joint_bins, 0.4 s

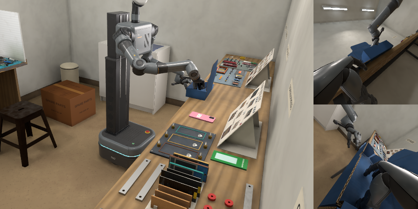R joints 48 32 -45 81 78 -60 -56, 642 -33 840, 24 4 -97, -1 100 4, 47, tips 16 3 123, 27 88 126, 6 44 75, -13 40 67. L joints -19 12 3 101 121 -39 -111, 506 185 759, 75 -40 -52, -42 32 -85, 54, tips 16 1 123, 28 -94 125, 6 -44 75, -13 -40 67. Torso joints 632. Base. Camera 1229 -1762 1574, -43 80 -43, 86 50 7

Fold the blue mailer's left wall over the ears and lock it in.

128 128 128 128 128 128 128 83 126 135 127 127 117 127 128 128 126 128 128 126 136 117 126 117 148 148 91 143 128 128 128 128 128 128 128 128 128 128 128 128 128 128 128 128
